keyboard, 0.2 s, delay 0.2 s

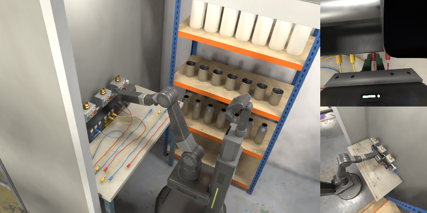R -231 1389 1551, -33 93 18, 47 0 88, 12. Base. Camera 2256, 3 66 75, 100 -4 0

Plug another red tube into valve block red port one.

> z12
